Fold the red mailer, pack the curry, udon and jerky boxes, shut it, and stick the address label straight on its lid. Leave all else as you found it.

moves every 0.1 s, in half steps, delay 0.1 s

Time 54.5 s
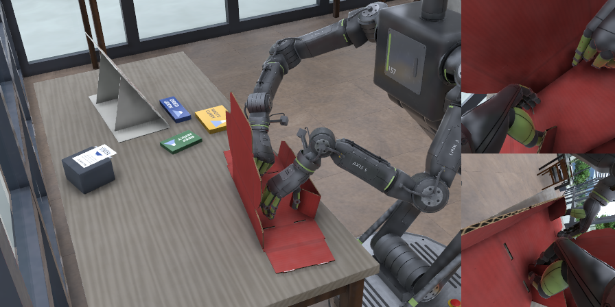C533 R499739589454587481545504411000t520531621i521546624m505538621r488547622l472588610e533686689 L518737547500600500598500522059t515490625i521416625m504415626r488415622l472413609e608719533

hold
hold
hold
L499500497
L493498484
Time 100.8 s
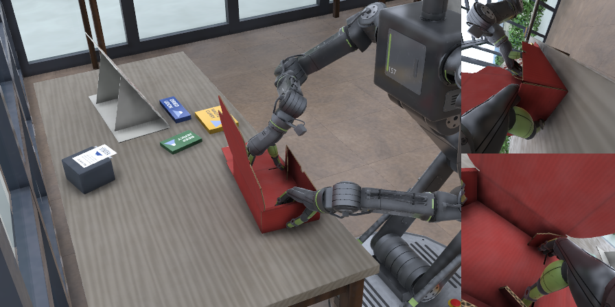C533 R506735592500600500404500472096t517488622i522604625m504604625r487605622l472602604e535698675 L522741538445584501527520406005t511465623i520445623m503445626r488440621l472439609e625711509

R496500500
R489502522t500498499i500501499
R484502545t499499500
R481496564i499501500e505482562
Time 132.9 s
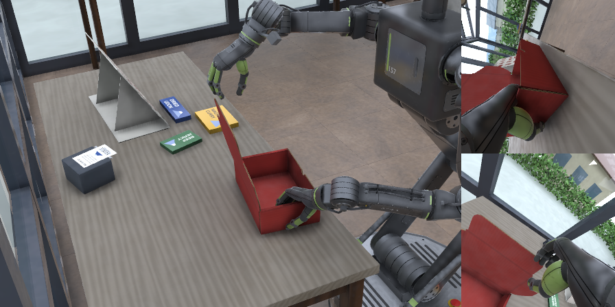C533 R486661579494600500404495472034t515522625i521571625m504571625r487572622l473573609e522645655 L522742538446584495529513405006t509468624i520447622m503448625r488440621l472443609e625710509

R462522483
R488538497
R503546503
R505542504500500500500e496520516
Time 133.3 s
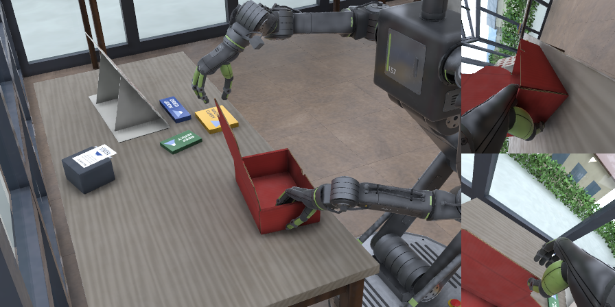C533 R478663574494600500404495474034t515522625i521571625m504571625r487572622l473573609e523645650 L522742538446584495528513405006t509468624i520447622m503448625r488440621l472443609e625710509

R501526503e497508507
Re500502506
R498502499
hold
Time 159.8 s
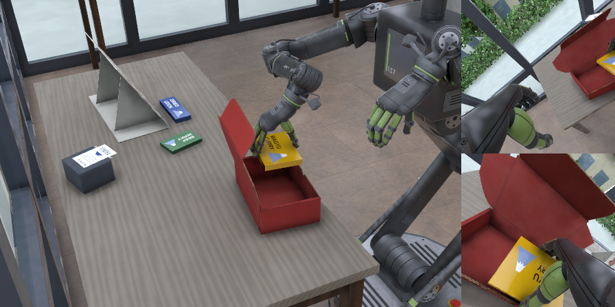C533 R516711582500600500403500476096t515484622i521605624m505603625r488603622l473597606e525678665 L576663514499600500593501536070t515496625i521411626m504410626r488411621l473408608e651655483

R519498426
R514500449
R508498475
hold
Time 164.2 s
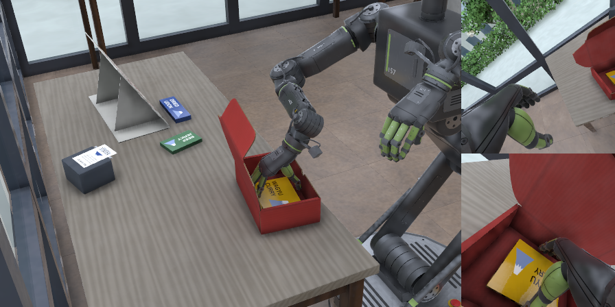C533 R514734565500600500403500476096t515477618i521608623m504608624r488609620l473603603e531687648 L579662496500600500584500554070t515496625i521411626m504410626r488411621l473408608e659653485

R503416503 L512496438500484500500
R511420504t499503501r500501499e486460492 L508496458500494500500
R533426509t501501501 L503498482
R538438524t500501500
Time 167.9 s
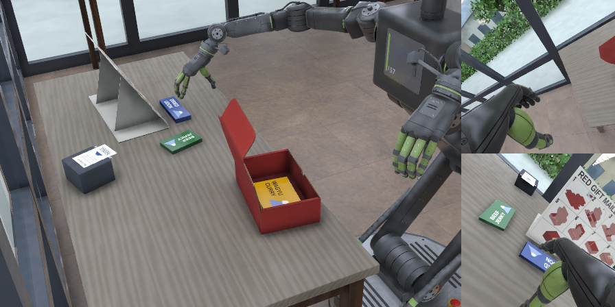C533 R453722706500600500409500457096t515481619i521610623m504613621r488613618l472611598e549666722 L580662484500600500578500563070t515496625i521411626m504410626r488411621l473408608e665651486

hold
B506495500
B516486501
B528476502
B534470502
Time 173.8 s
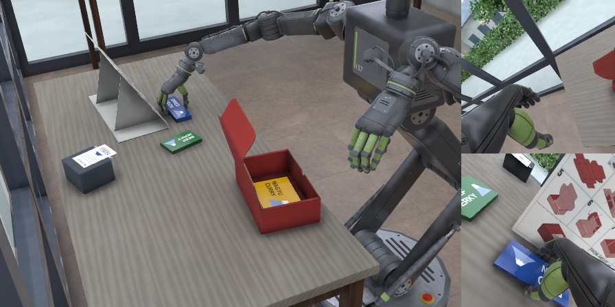C533 R431740708500600500409500458057t515509624i521580626m504581625r487581621l473578609e525673726 L560662491500600500578500563070t515496625i521411626m504410626r488411621l473408608e644651494

Rt501518498i500489499m500493499r500497500l500498500
hold
R503494499t500518498
R503490499
R502482501
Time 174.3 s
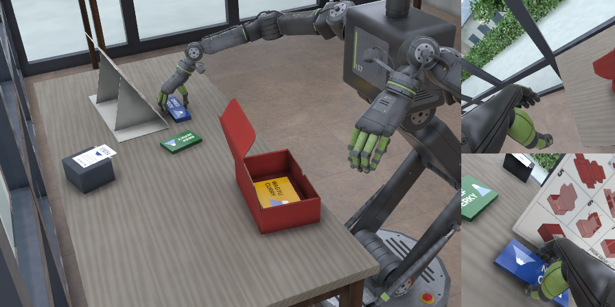C533 R431739708500600500409500458054t516510624i521580625m504580625r487580622l473576609e525673726 L560662491500600500578500563070t515496625i521411626m504410626r488411621l473408608e644651494

R502474501
R500468500
R500462500
R502460501
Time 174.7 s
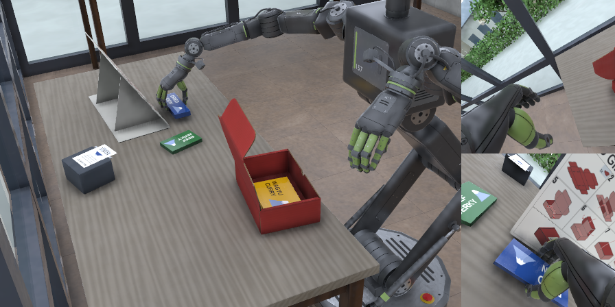C533 R431733708500600500409500458054t516510624i521580625m504580625r487580622l473576609e525670727 L560662491500600500578500563070t515496625i521411626m504410626r488411621l473408608e644651494

R503462499
R503472499
R502484501
hold
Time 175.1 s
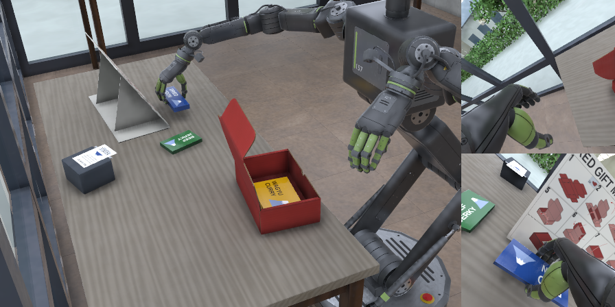C533 R431728709500600500409500458054t516510624i521580625m504580625r487580622l473576609e526669728 L560662491500600500578500563070t515496625i521411626m504410626r488411621l473408608e644651494

hold
R513474484
R529452466
R552444441500504500500
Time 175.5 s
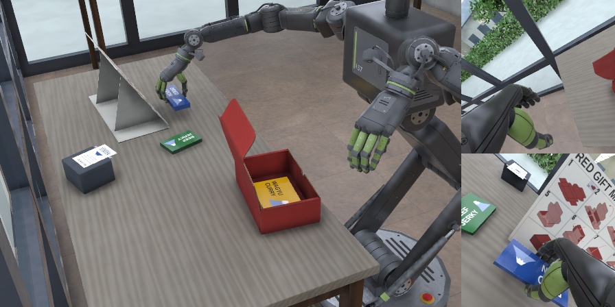C533 R433725706500600500409500458054t515510624i521580625m504580625r487580622l473576609e527668729 L559662491500600500578500563070t515496625i521411626m504410626r488411621l473408608e644651494

R572454419500506500500
R580458405500506500500
R580462403498506499500
R580462405498506499500
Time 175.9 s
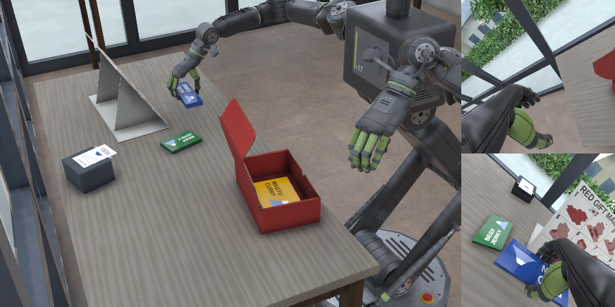C533 R447716690500600501408500462054t515510624i521580625m504580625r487580622l473576609e534661737 L560662491500600500578500563070t515496625i521411626m504410626r488411621l473408608e644651494

R581462406498506499500
R581466406498506499500
R581470406499506497500e483502489
R580476403499506497500e473506482
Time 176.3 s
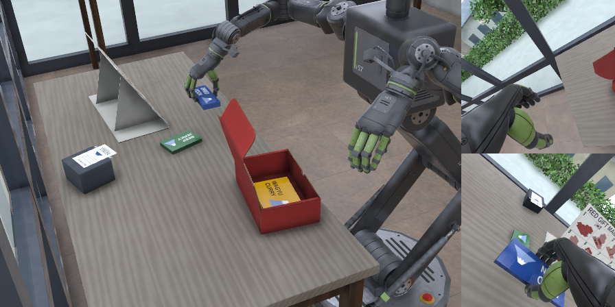C533 R465709669499600500406499466054t515510624i521580625m503580625r487580622l473576609e536659738 L560662491500600500578500563070t515496625i521411626m504410626r488411621l473408608e644651494

R580484403500506500500e462516472
R582490404501506498500e450526458
R582490404499506497500e440530441
R582492404499506497500t499518498i499489499m501494499r501497500e432532427
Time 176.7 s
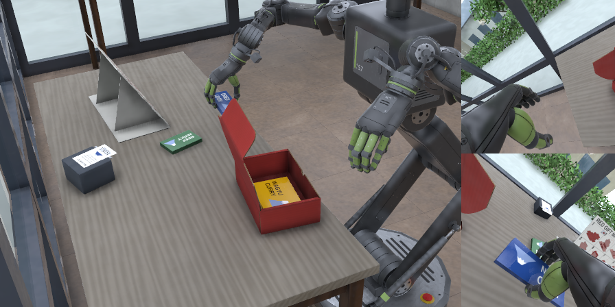C533 R484706646500600500404500471054t515510624i521580625m503580625r487580622l473576609e525664729 L560662491500600500578500563070t515496625i521411626m504410626r488411621l473408608e644651494

R582492404500506500500e426532405
R578492402500506500500e425534388
R574494398500506500500e429534366
R564500394e439520357
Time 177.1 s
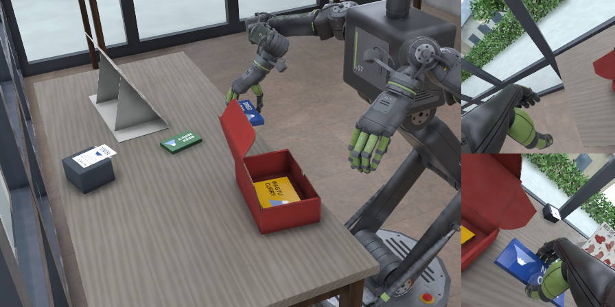C533 R499705628499600500403499475054t515510624i521580626m504580625r488580622l473576609e513670712 L560662491500600500577500563070t515496625i521411626m504410626r488411621l473408608e644651494

R554502388e447484353
R545504382501500498500e457452355
R537506381e471430359
R535506382e488432364
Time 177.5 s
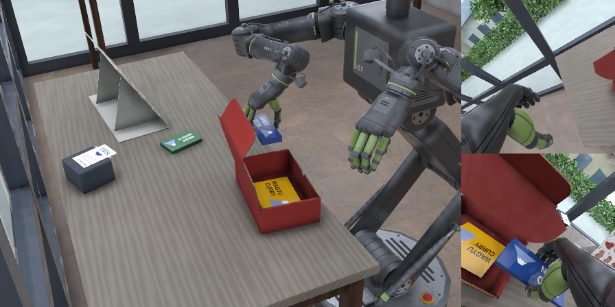C533 R511706599500600501403500477054t515510624i521580626m504580625r488580622l473576609e500664674 L560662490500600500577500563070t515496625i521411626m504410626r488411621l473408608e644651494

R534506384e506462369
R535506382e521494373
R532510388e529506386
R525516413
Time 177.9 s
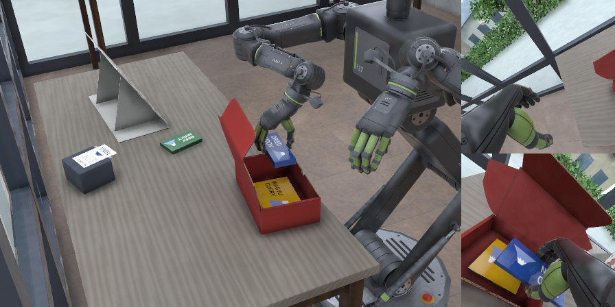C533 R517708577500600501403501477054t515510624i521580626m504580625r488580622l473576609e502659652 L560662490500600500578500563070t515496625i521411626m504410626r488411621l473408608e644651494

R517518442
R509512473
Rt501518498r500497499
hold
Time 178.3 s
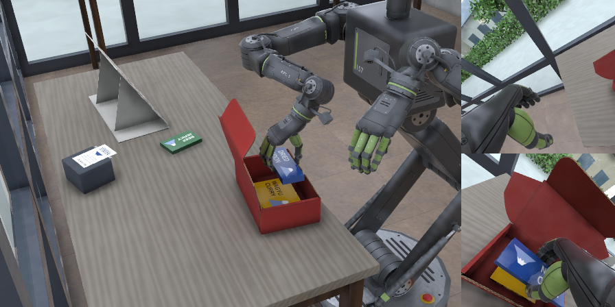C533 R520712566500600501403500477054t515510624i521580626m504580625r488580622l473576609e507661639 L560662490500600500578500563070t515496625i521411626m504410626r488411621l473408608e643652494

hold
R501496503499500502500
hold
R496502500
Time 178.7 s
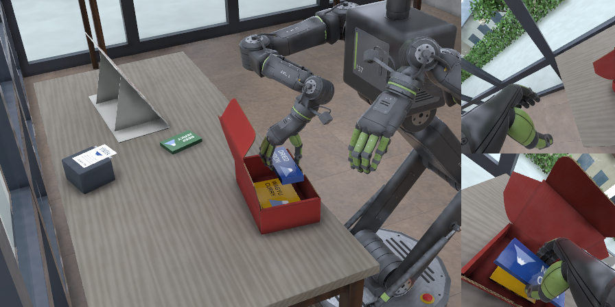C533 R520712566500600500403500477054t515510624i521580626m504580625r488579621l473576609e507661639 L560662490500600500578500563070t515496625i521411626m504410626r488411621l473408608e643652494

R483510500
R477522499
R480530501
R487540501
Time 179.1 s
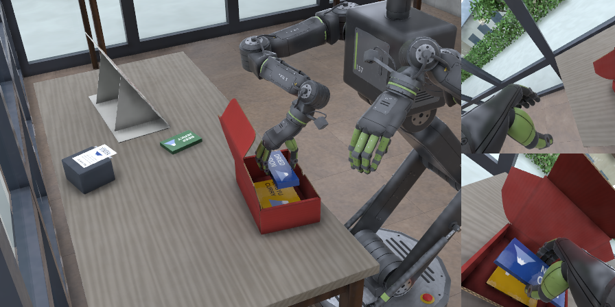C533 R516715565500600500403500477054t515510624i521580626m504580625r488579621l473576609e507663640 L560662490500600500578500563070t515496625i521411626m504410626r488411621l473408608e643652494

R493546501
R497550501e505522498
R499552502
R497544501
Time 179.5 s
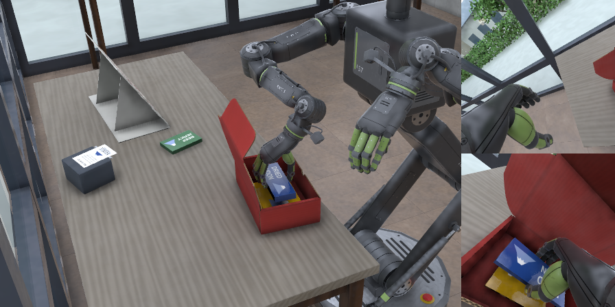C533 R515726565500600500403500477054t515510624i521580626m504580625r488579621l473576609e507668640 L560662490500600500578500563070t515496625i521411626m504410626r488411621l473408608e644652494

R499532502
R501520503
R503514503
R501506503
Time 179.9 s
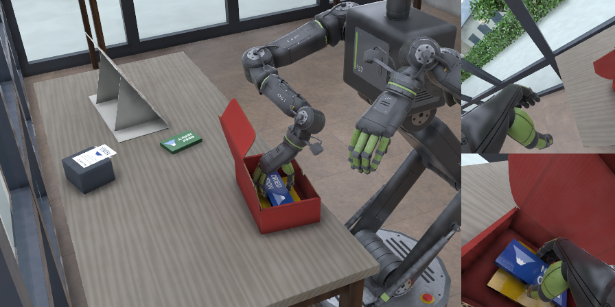C533 R514734565500600500403500477054t515510624i521580626m504580625r488579621l473576609e508673640 L560662490500600500578500563070t515496625i521411626m504410626r488411621l473408608e644652494

hold
R501500503
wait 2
Rt500510500i500495500m500497500r500499500
Rt500501500i500500501m500499500r500499500
Rt500498500i500502500m500502500r500502500l500502500
Rt500496500i500504500m500504500r500505500l500505500
Rt500491500i500512499m500512500r500510500l500513500
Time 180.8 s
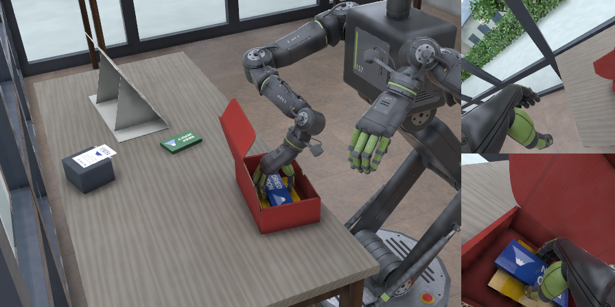C533 R514734565499600500403500477059t515508624i521581626m504581625r488581621l473577609e509673640 L560662490500600500578500563070t515496625i521411626m504410626r488411621l473408608e644652494

Rm500511500r500511500l500515498
Rt500496500m500507500l500510498
hold
R501492503t500501500l499503499
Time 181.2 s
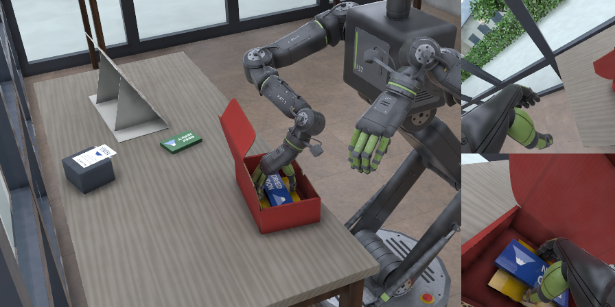C533 R514734565500600500403500477077t515500625i521593625m504592625r488592621l473593608e509673640 L560662491500600500578500563070t515496625i521411626m504410626r488411621l473408608e644652494

R498480504498500499500t500501500
R500464504
R503448503e494470500
R506442502e496466494
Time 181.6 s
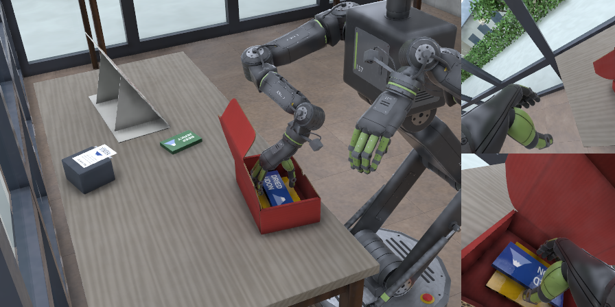C533 R514729565500600500403500477077t515501624i521593625m504592625r488592621l472594607e508671641 L560662491500600500578500563070t515496625i521411626m504410626r488411621l473408608e644652494

R504438502e495466496
R517438505e495468496
R535434510
R539448511
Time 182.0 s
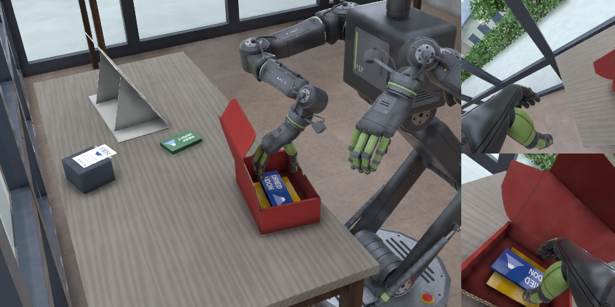C533 R517716565500600500403500477077t515501624i521593625m504592625r488592621l472594607e507664641 L560662490500600500578500563070t515496625i521411626m504410626r488411621l473408608e644652494

R520474508
hold
hold
hold
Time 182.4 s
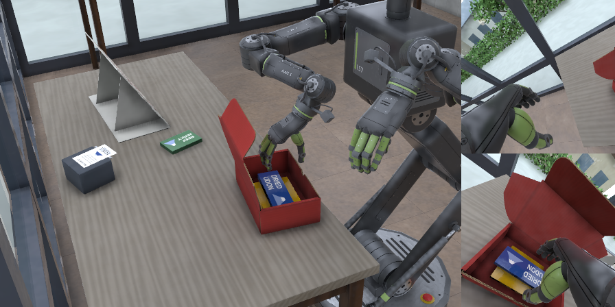C533 R521711567500600500403500477077t515501624i521593625m504592625r488592621l472594607e507661640 L560662491500600500578500563070t515496625i521411626m504410626r488411621l473408608e643652494

R502498501
R501498507t500494500i500506500m500507500r500507500l500505498
R498494532t500489499i500509500m500512500r500513500l500508496
R490492561l500508496
